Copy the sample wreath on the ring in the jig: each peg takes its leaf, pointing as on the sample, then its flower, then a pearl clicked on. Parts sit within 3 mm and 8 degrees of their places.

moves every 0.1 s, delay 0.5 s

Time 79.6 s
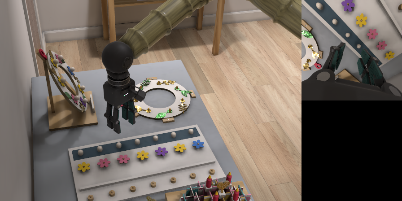C538 R478718495501600501432501427047e567633570

R491518492500496502500
R496515499
R499512501
R500509500
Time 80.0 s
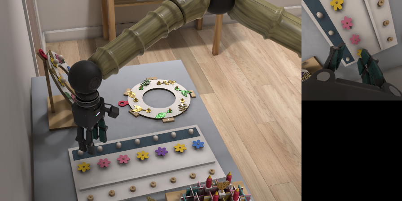C538 R460720474501600501455501410047e551641548

hold
R500501500
hold
hold
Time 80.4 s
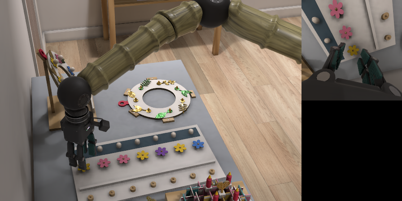C538 R455727468500600501463501407047e547646541

R500503499500501500500
R500507498
R500509497500501500500
R500507498
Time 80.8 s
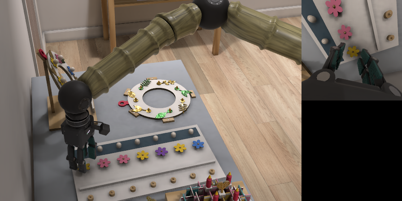C538 R454730468499600501463501407047e546647541

R501505499500501500500
R501504500
hold
hold
